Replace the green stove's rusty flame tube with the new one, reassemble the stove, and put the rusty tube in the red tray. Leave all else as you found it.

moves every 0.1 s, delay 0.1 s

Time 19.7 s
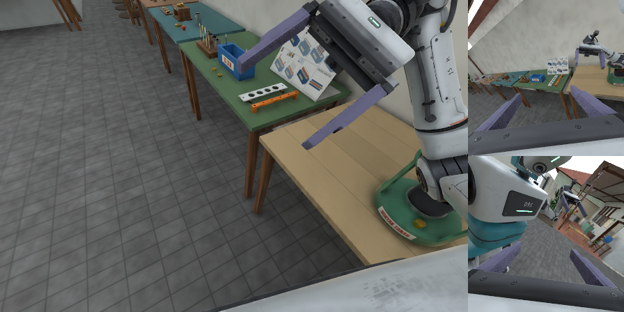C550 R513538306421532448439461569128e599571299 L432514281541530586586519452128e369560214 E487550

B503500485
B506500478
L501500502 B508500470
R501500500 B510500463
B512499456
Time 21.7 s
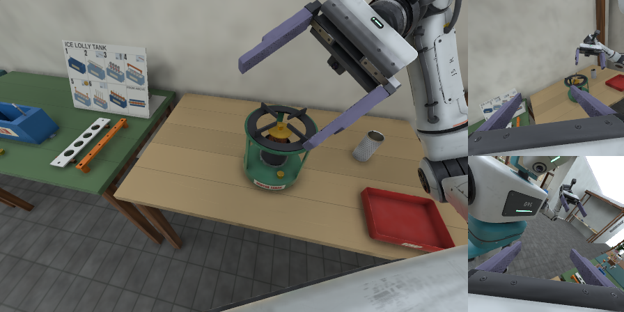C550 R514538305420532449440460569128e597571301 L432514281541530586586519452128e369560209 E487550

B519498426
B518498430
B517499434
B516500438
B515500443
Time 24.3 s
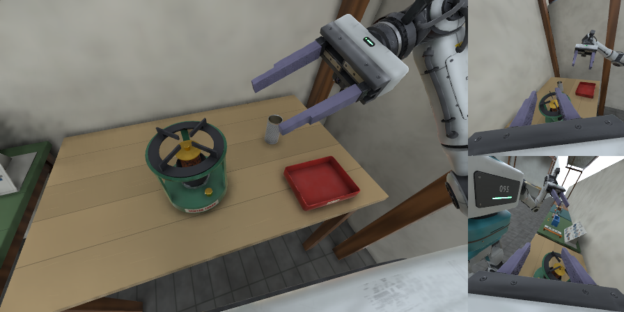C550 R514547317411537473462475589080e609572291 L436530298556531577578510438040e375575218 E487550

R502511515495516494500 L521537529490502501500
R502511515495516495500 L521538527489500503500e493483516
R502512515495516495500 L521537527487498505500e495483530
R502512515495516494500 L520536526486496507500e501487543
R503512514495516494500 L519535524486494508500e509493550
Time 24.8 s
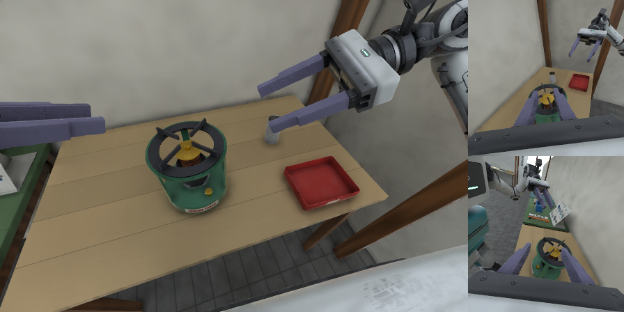C550 R515554325411545496489487598080e617569284 L448551314558547566575499434040e373569227 E487550

R503511514495516495500 L518533522487493509500
R503511513495516495500 L517531521488493510500
R503511513495516494500 L516529520488493510500
R503511514495516494500 L515527518489492509500
R504512514495516494500 L513524516491493508500
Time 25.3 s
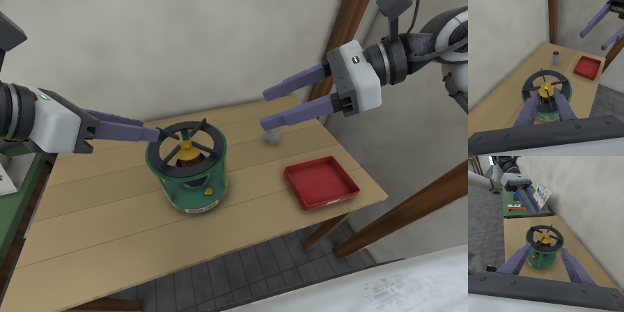C550 R516560333418555518519496598080e622563282 L458569326541571557583497444040e382567254 E487550

R504512513495516495500 L511519512493495506500
R504511513495516495500 L508514509495496504500
R504511513495516494500 L506510506497497503500
R504512513495516494500 L504507504498498502500
R505512513495516495500 L502503503
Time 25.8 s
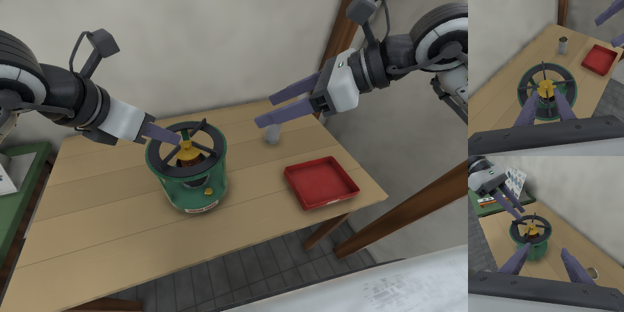C550 R519567340433566535547501588080e620561285 L464579332528582551588500452040e392566267 E487550

R505512513495516495500 L501501501
R505513513495517494500
R505513514495517494500
R505513514495516494500
R506514514495516494500
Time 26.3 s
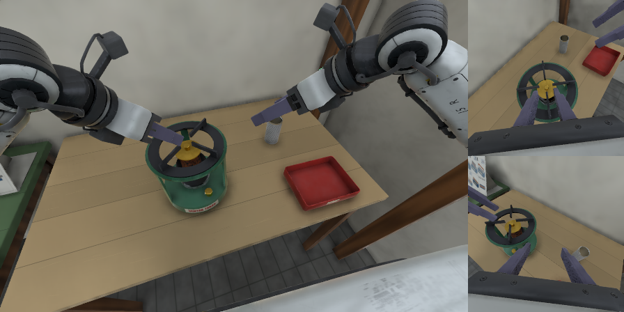C550 R521574348453576546573503569080e613561293 L465580333527582550588500453040e393566268 E487550

R506514514495515495500
R505513513496513496500
R504511511497509496500
R503508508498506497500
hold
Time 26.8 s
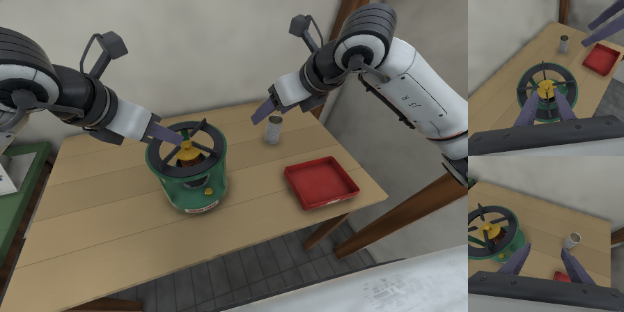C550 R524581355473583549588501548080e604562301 L465580333527582550588500453040e393566268 E487550

R500501501500501500500
hold
hold
L501510501
L502520503
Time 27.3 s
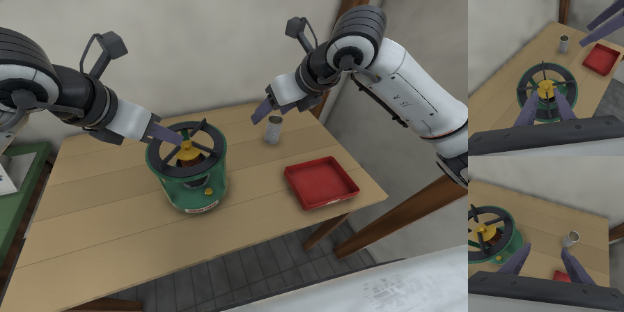C550 R524582356475584549589500546080e603563301 L465580333527582550588500453040e393566268 E487550

L502525504
L502525504
L502521503
L501516502
L501512502
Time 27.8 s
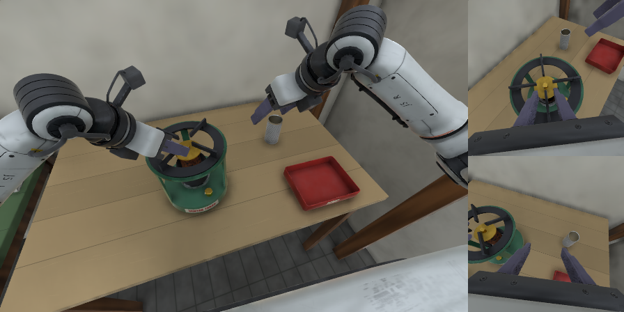C550 R524582356475584549589500546080e603563301 L466592335527582550588500453040e393571264 E487550

L501508501
L501504501
hold
L500500500
hold
L500500500500500500460
hold
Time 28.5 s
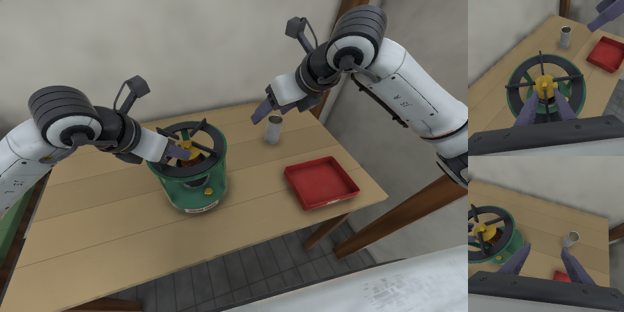C550 R524582356475584549589500546080e603563301 L466595335527582550588500453040e393573263 E487550

hold
hold
hold
hold
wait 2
L500491500
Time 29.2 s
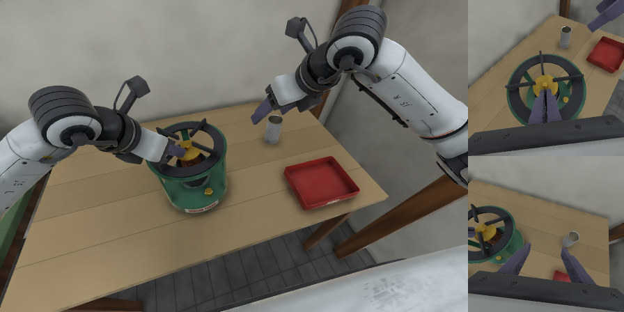C550 R524582356475584549589500546080e603563301 L466595335527582550588500453006e393573263 E487550

L499482500
L492475500500499500500
L483474499500497500500
L469479499501496500500
L458487499501495500500
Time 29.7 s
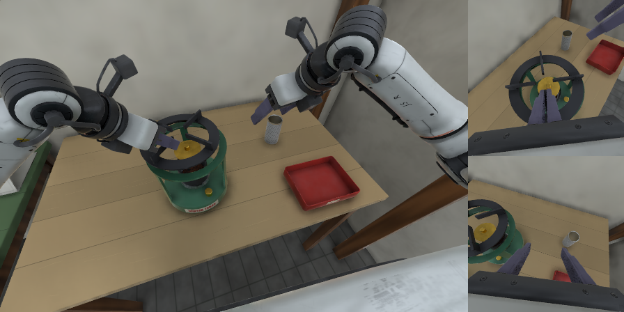C550 R524582356475584549589500546080e603563301 L462586335526583550589500455006e391569265 E487550

L452493499500495500500
L449497499500494500500
L448499499500493500500
L448500498501493500500
L451502499501493500500
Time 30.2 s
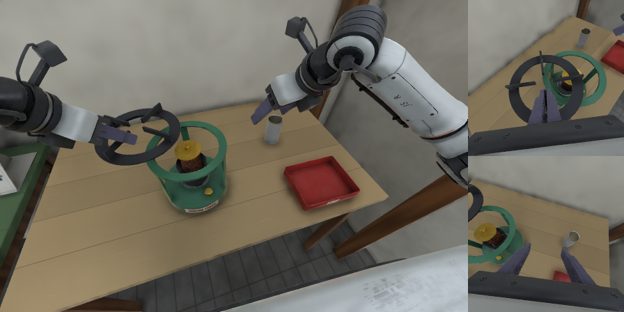C550 R524582356475583549589500546080e603563301 L437583335520583553593500464006e379564251 E487550

L454506499500493501500
L459514499500493501500
L465522499501494500500
L472530499501494500500
L478537499500493500500
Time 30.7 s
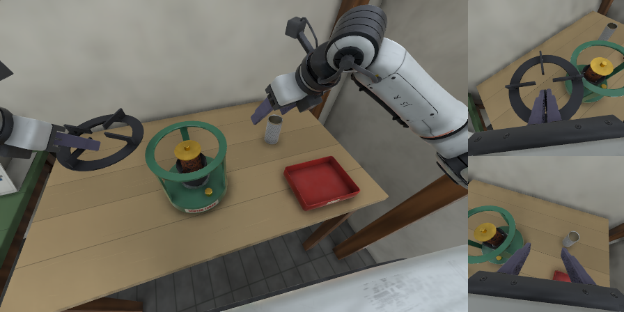C550 R524582356475584549589500546080e603563301 L413589334514582555597500476006e372562235 E487550

L484544500500493500500
L488547500500493500500
L490549499500494500500
L491549499500494500500
L492549499500494500500
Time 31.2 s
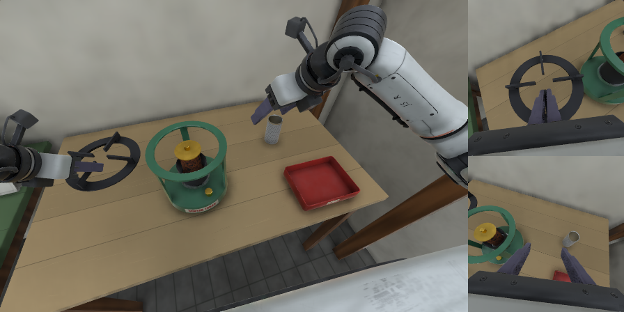C550 R524582356475584549589500546080e603563301 L404613334507582556599500488006e372568227 E487550

L493548499501495501500
L495542500501496500500
L498534500500497500500
L500525500
L500518499
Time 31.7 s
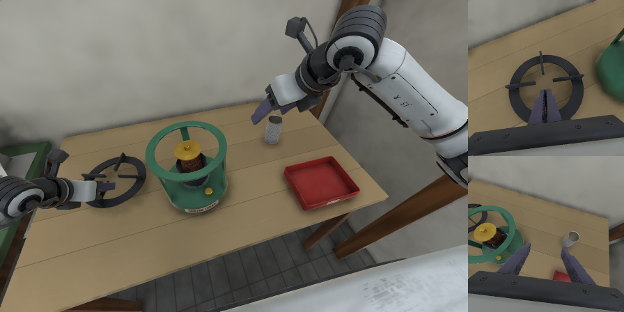C550 R524582356475584549589500546080e603563301 L401638334502582557600500497006e377576224 E487550

L500512500
L500509499
hold
L500500500
hold
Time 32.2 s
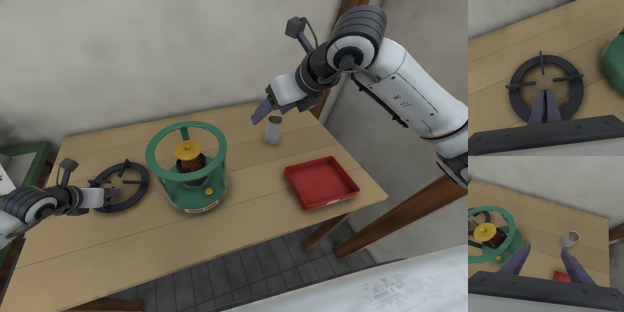C550 R524582356475584549589500546080e603563301 L401645334502582557600500497006e378579224 E487550

hold
L500500500500500500537
hold
hold
hold
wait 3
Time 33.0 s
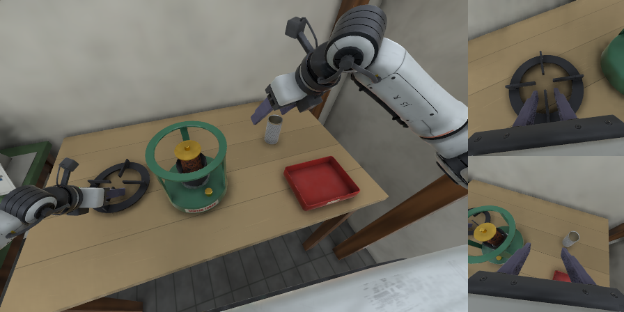C550 R524582356475584549589500546080e603563301 L401645334502582557600500497043e378579224 E487550

hold
L500488500
L500473500
L503461500
L507455501500501500500
L511451502500502500500
